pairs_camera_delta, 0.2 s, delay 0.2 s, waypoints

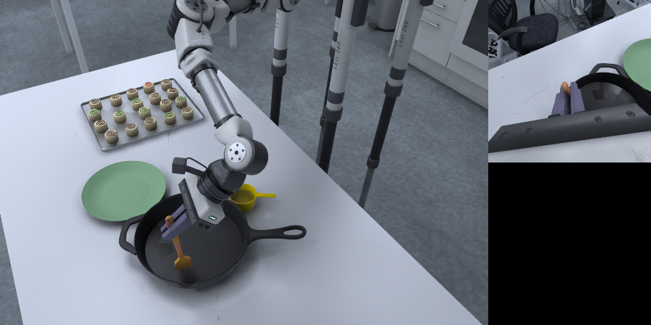R -149 137 846, -69 67 28, -34 -64 69, 6. Base. Camera 1590, 0 -73 -68

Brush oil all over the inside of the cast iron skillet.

position x=-27 y=-71 z=+78 rotation rx=-0.1 ry=+0.2 rz=-0.1 grip=-6 | base forward=+0 left=+0 turn_left=+0.0
